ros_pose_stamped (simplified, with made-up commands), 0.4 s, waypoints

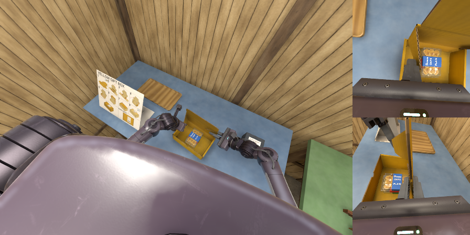R 455 -62 181, 33 81 -48, 94 -23 26, 8. L 447 125 160, 47 -21 -86, -24 -96 11, 0. Base. Camera 114 25 877, 44 18 -88, 38 -93 0
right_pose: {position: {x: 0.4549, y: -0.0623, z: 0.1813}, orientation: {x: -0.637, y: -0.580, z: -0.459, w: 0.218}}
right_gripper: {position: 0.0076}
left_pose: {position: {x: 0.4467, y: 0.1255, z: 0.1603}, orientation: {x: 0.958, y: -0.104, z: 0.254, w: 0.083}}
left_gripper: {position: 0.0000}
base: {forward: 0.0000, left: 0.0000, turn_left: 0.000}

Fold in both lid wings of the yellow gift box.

right_pose: {position: {x: 0.4296, y: -0.0553, z: 0.1690}, orientation: {x: -0.578, y: -0.618, z: -0.522, w: 0.112}}
right_gripper: {position: 0.0000}
left_pose: {position: {x: 0.4292, y: 0.1333, z: 0.1358}, orientation: {x: 0.920, y: -0.096, z: 0.370, w: 0.091}}
left_gripper: {position: 0.0001}
base: {forward: -0.0001, left: -0.0001, turn_left: 0.000}
